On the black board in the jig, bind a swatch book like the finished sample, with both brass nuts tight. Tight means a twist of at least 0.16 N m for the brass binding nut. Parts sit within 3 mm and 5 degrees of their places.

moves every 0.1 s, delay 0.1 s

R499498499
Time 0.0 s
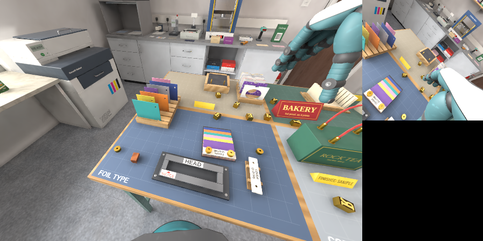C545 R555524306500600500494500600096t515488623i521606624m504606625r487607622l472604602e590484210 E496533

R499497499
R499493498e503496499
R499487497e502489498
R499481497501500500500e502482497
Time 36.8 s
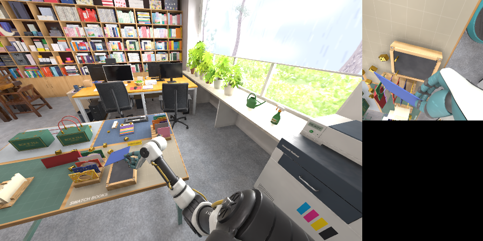C532 R426632363402505516503599486000t516539625i524554626m507553625r490541561l478540555e517633295 E454532

R499531490502504510500
R500531491502504509500
R500525492502503507500
R500514495502502504500
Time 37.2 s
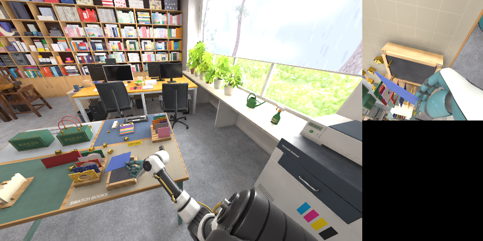C532 R426644360403493521490599489000t516539625i524554626m507553625r490541561l478540555e521636286 E454532

R500505497501501502500
hold
hold
R499504501501500501500
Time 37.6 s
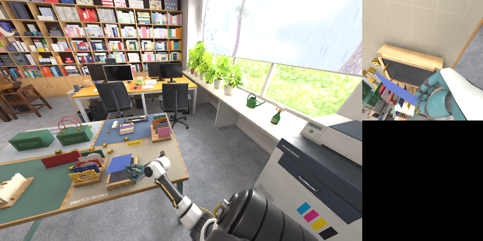C532 R426647360403490522487599490000t516539625i524554626m507553625r490541561l478540555e522636285 E454532

R498509501502500502500
R498511501
R499508500501501501500
R499505500
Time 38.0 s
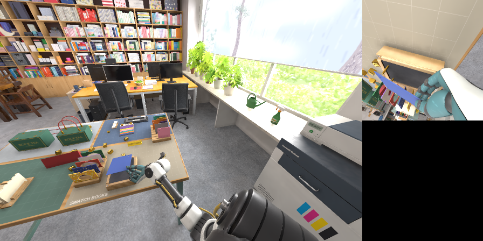C532 R425650360403488522486599492000t516539625i524554626m507553625r490541561l478540555e522637285 E454532

R500504499
R500504499499500500500
R500504499498500500500
R499503500496500499500
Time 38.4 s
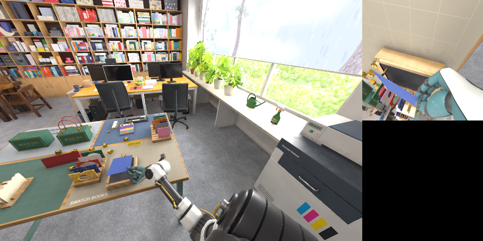C532 R425653360404487523485598491000t516539625i524554626m507553625r490541561l478540555e522637284 E454532

R499501501495500498500
R499500500496500499500
hold
hold
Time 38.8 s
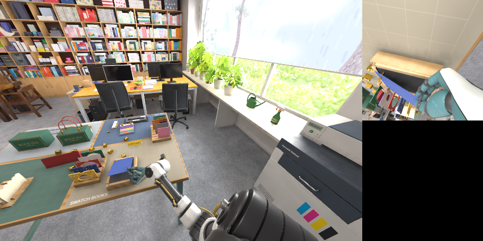C532 R425654361403490524486598486000t516539625i524554626m507553625r490541561l478540555e522636286 E454532

hold
R501499499t500504499i500499500m500499500
R503499499t500501500i500499500m500499500
R512499497t500498500i500502500m500502500
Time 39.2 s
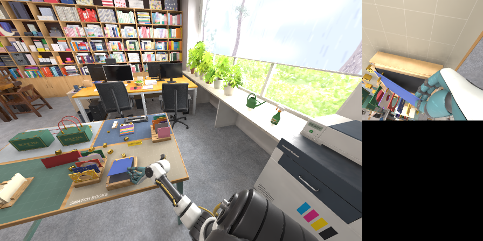C532 R425654361403490524486598486000t516538625i524554626m507553626r490541561l478540555e522636286 E454532

R521495496t500496500i500504500m500505500
R525481497501499499500t500494499i500508499m500508499r500500501l500500501
R525468503504498497500i500505500m500506500r500500502l500500502
R528473517512496490500t500498500
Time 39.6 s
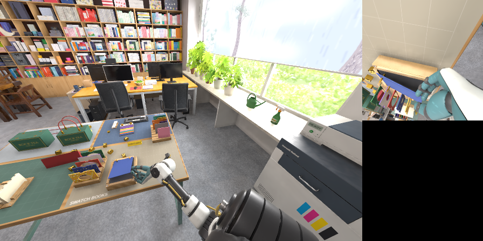C532 R435648361403491523488599487013t515533624i524561625m507560625r490541562l478540556e532636288 E454532

R531487530520494484500r500500502l500500502
R534495539524493480500t500501500r500500502
R535495541524492479500r500500502
R535491541523492478500r500500502l500500501
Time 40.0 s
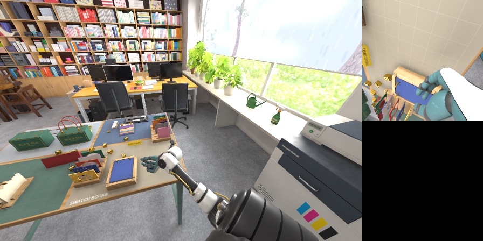C532 R447646372401508515510599513013t515533625i524561626m507561625r490541564l478540558e539632296 E454532

R534489541522492478500
R533485541521491478500l501499502
R533483540521490478500
R532480539521490478500
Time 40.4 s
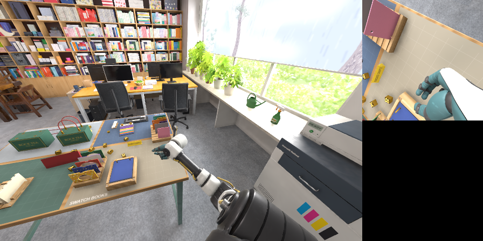C532 R461642389407535508535583544013t515533625i524561626m507561625r490541566l478540559e543625307 E454532

R531479537521489477500
R530478535520488477500
R529479533519487477500
R529481530518487476500
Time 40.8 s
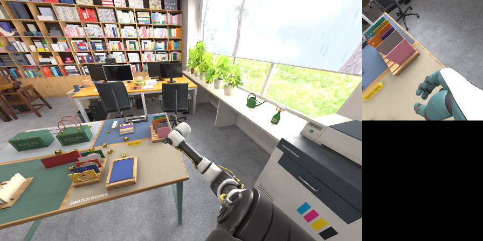C532 R476635406423563507547549573013t515533625i524561626m507561625r490541566l479539560e544617317 E454532

R530481527517487475500
R530482524516487475500
R530482523514488476500
R527485518512490479500
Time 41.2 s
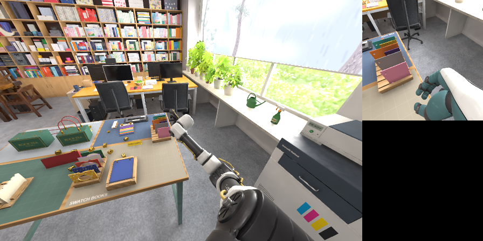C532 R489629417447584511543515589013t515533625i524561626m507561625r490541566l479539560e543613322 E454532

R522487514509492483500
R512492507505495490500
R504495502502498496500
R500498498501500499500
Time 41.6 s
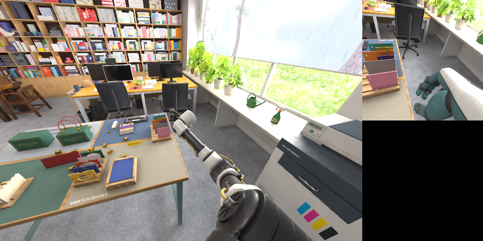C532 R496626421460590515537501593013t515533625i524561626m507561625r490541566l479539560e544611324 E454532

R499498498
hold
B500499501
B499497502
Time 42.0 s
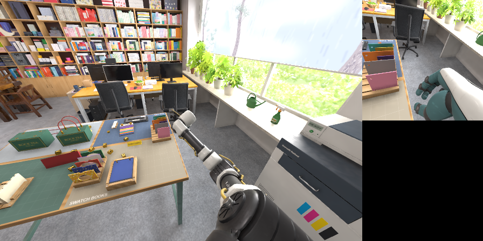C532 R496626421461591515537501593013t515533625i524561626m507561625r490541566l479539560e544611324 E454532

B498494504
B498490507
B497486510
B496483512
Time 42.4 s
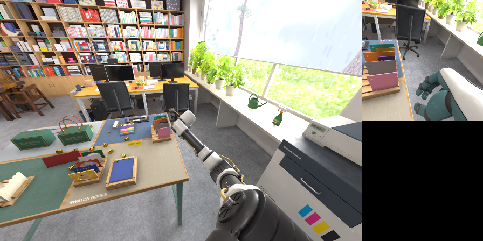C532 R496626421460591515537501593013t515533625i524561626m507561625r490541566l479539560e544611324 E454532

B495480513
B495477515
B494473518
B494471520
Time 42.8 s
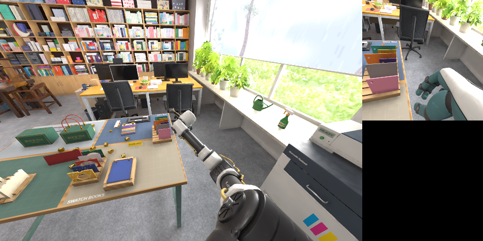C532 R496626421460591515537501593013t515533625i524561626m507561625r490541566l479539560e543611323 E454532

B493468522
B493466524
B492463525
B492462526
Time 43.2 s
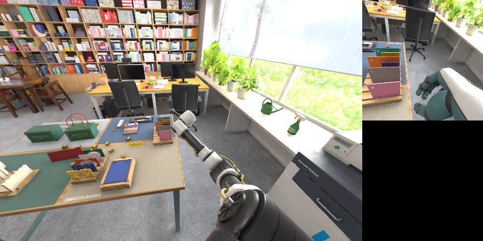C532 R496626421460591515537501593013t515533625i524561626m507561625r490541566l479539560e544611324 E454532

B492460528
B491458529
B491457529
B491456530
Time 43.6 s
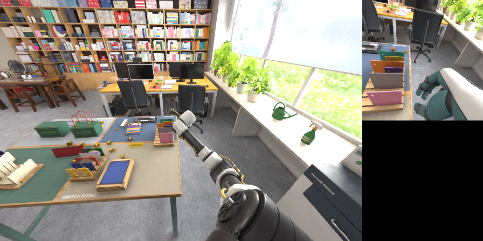C532 R496626421460591515537501593013t515533625i524561626m507561625r490541566l479539560e543611322 E454532

B491455531
B490454532
B490454532
B490454531
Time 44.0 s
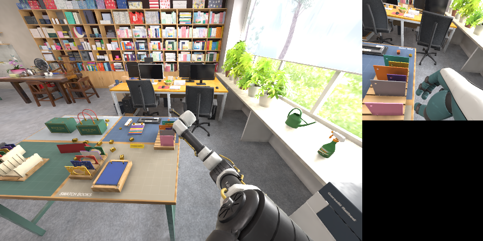C532 R496626421460591515537501593013t515533625i524561626m507561625r490541566l479539560e543611322 E454532

B491454531
B491454531
B491456531
B491457530
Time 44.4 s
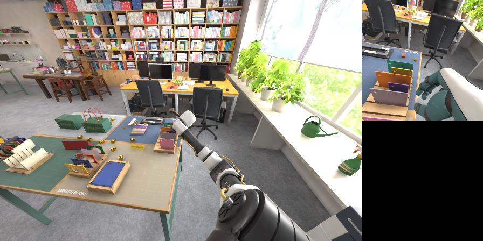C532 R496626421460591515537501593013t515533625i524561626m507561625r490541566l479539560e542611322 E454532

B491457529
B491459528
B491461527
B492464525
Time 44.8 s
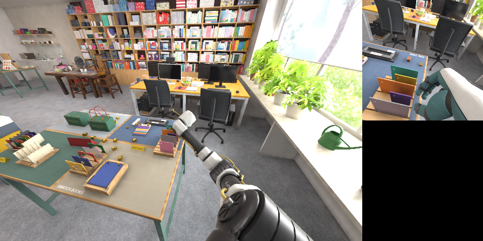C532 R496626421460591515537501593013t515533625i524561626m507561625r490541566l479539560e542611322 E454532

B493465524
B493468522
B494470521
B494473519
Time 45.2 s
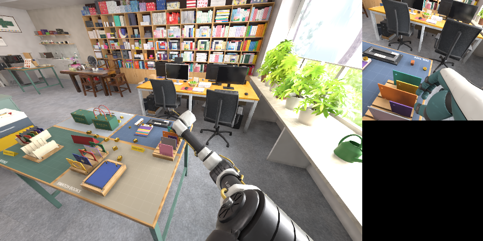C532 R496626421460591515537501593013t515533625i524561626m507561625r490541566l479539560e543611322 E454532

B495476517
B495479514
B496482512
B497485510
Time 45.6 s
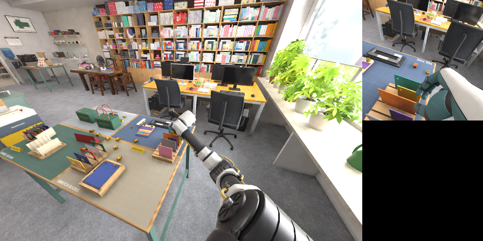C532 R495626421460591515537501593013t515533625i524561626m507561625r490541566l479539560e543611323 E454532

B498489507
B498493505
B499496503
hold
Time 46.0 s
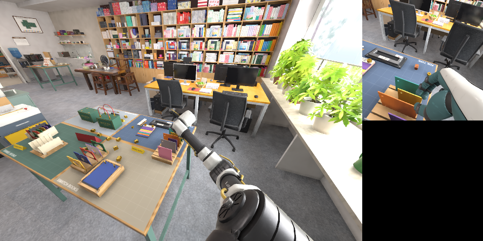C532 R495626420460591515537501593013t515533625i524561626m507561625r490541566l479539560e543611323 E454532

hold
hold
hold
R499505501
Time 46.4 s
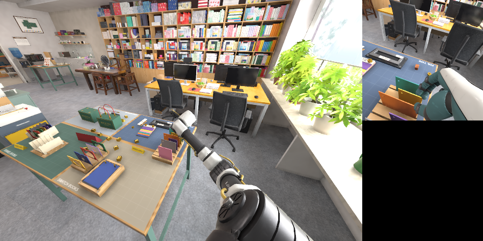C532 R496626421460591515537501593013t515533625i524561626m507561625r490541566l479539560e544611324 E454532

R498511502
R497514503500499500500
R497513503
R498508501
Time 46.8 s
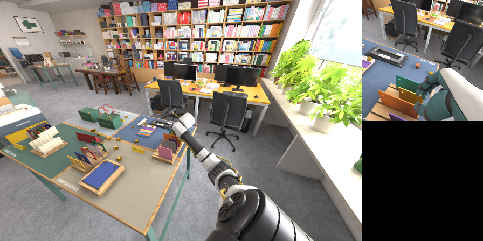C532 R495631422460591515537501593013t515533625i524561626m507561625r490541566l479539560e542612323 E454532

hold
hold
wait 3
R501497498
hold
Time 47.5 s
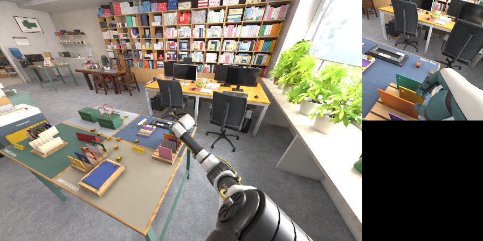C532 R495633423460591515537501593013t515533625i524561626m507561625r490541566l479539560e541613323 E454532

hold
hold
R499511500
R498523501
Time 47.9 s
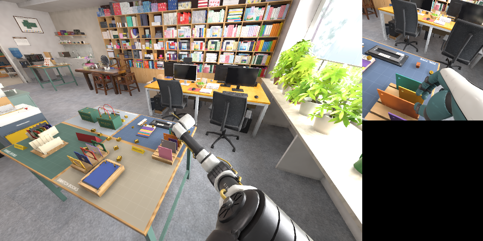C532 R495634423460591515536501593013t515533625i524561626m507561625r490541566l479539560e541613322 E454532

R498527501499500500500
R499522500
R499517499
R500514498
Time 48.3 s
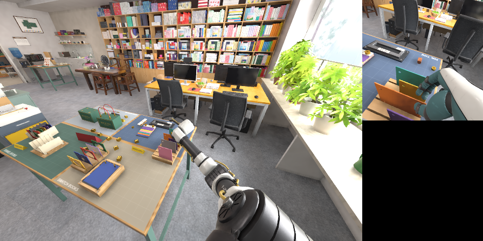C532 R494642424460591515536501593012t515533625i524561626m507560625r490541566l479539560e539615321 E454532

R500514497
hold
hold
R499513499m499502502
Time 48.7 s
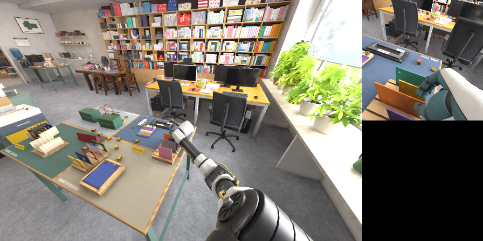C532 R495643425461590517536499593012t515533625i524561626m507559624r490541566l479539560e538616322 E454532

Rm499503502
hold
Rt500505500i500493500m499497502
Rm499497501
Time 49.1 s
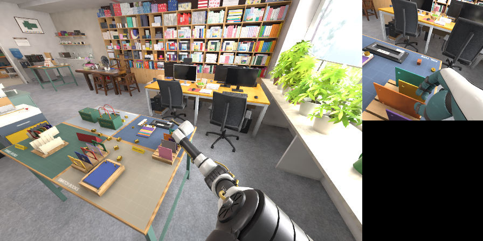C532 R495643425461590517536498593010t515534625i524560626m507558625r490541566l479539560e538616322 E454532

Rt500505500i500493499m499496501
Rt500505500i500494500m499496501
Rt499505500m500497501
Rt500503498i499499499m500502500
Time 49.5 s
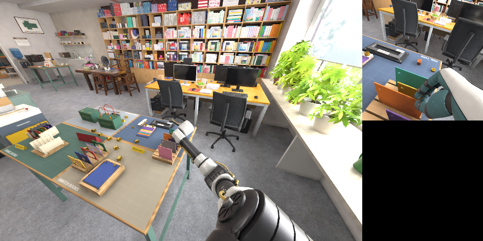C532 R495643425461590517536498593000t515538625i524552626m507552625r490541566l479539560e538616322 E454532

Rt500505498i499499499m499501500r500500498l500500498
Rt500504498m499501500r500500497
Rl500500497
Rr500500497
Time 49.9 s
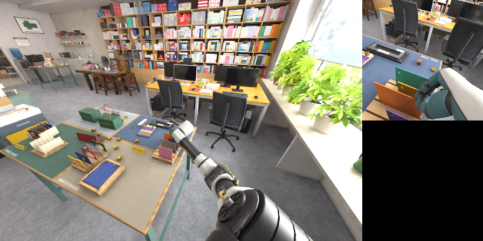C532 R495643425461590517536499593000t515539624i524552625m507553624r490541563l479539557e538616322 E454532

R499508497496501501500
R499497497494501501500l500501498
R499482498494500501500
R499465500496500501500
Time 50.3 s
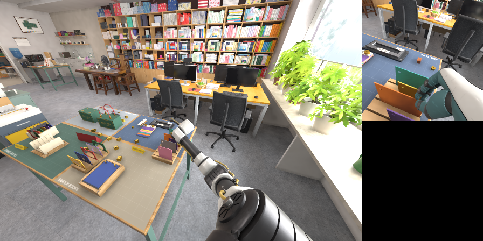C532 R495641423460591512537504593000t515540624i524551625m506555625r490541561l478540555e538614322 E454532

R499449501m500497499
R499444499t500502499m500499499r499501499
R494445498497502505500
R485450497492505513500
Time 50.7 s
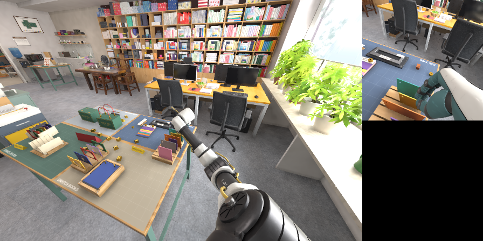C532 R494623424459591511537505593000t515541623i524551625m506553624r490541561l478540555e538609326 E454532

R475457493487508520500t500502500
R468465488486510524500
R463474482486511525500
R460481475487512526500
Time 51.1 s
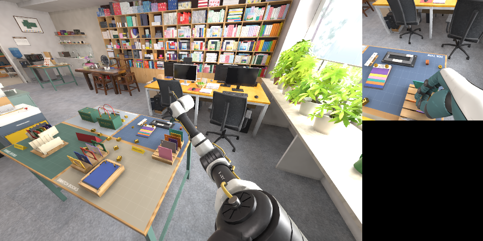C532 R483607420436577504543532585000t515542624i524552625m506553624r490541560l478541555e534602332 E454532

R459489470487512526500i500498499
R460499465487511525500
R462508463486511523500
R464515461485510521500i499499500
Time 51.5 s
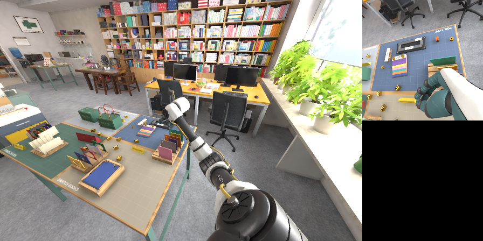C532 R465603409414550505539561569000t515542624i524551625m506553624r490541560l478541555e533606330 E454532

R466519461483510520500
R468522460481509519500
R469525461479509517500
R469528461478509516500
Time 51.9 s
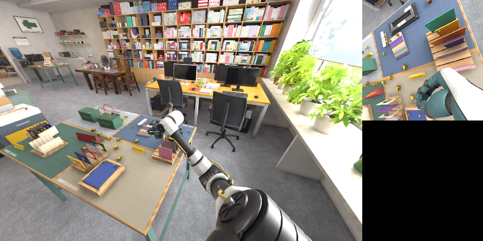C532 R451611394404527508527584546000t515542624i523552625m506553624r490541560l478541555e533616321 E454532

R469528463476508514500
R469528464475507512500
R468527466475506510500
R466526467476505508500
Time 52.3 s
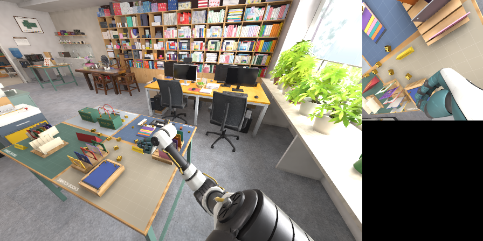C532 R437624378402510514512599508000t515542624i523552625m506553624r490541560l478541555e524626308 E454532

R468522470478503505500
R471518473482502503500
R480510481488501502500
R491504490
